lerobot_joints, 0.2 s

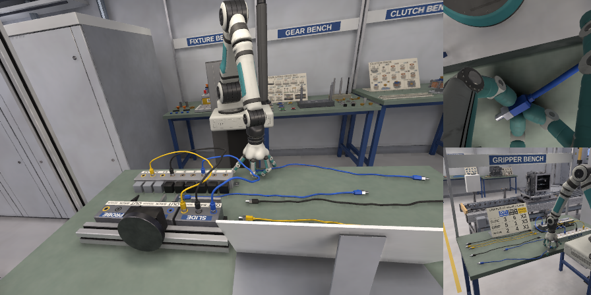R joints -18 23 135 -1 21 0, 402 112 0, 0 -1 -100, 94 33 0, 15, tips 0 -15 132, 99 -32 140, 8 13 132, -9 13 132, -106 -34 136. Torso joints 659. Base. Camera 1152 87 473, -90 -14 -41, -10 99 -11
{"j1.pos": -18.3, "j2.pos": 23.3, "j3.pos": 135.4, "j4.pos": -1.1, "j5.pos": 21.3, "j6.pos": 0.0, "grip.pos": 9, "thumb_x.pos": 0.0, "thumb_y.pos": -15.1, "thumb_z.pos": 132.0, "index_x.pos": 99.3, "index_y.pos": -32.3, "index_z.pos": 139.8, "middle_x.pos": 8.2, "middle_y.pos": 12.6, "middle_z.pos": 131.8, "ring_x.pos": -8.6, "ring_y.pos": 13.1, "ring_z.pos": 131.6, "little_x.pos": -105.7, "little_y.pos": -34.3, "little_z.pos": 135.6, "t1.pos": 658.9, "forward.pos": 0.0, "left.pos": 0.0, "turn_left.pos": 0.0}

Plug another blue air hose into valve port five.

{"j1.pos": -18.2, "j2.pos": 23.4, "j3.pos": 135.4, "j4.pos": -0.2, "j5.pos": 21.1, "j6.pos": -1.0, "grip.pos": 8, "thumb_x.pos": 0.0, "thumb_y.pos": -14.7, "thumb_z.pos": 131.6, "index_x.pos": 101.8, "index_y.pos": -32.8, "index_z.pos": 138.3, "middle_x.pos": 7.7, "middle_y.pos": 12.1, "middle_z.pos": 131.4, "ring_x.pos": -8.6, "ring_y.pos": 13.1, "ring_z.pos": 131.1, "little_x.pos": -105.0, "little_y.pos": -34.4, "little_z.pos": 136.4, "t1.pos": 658.8, "forward.pos": 0.0, "left.pos": -0.1, "turn_left.pos": 0.0}
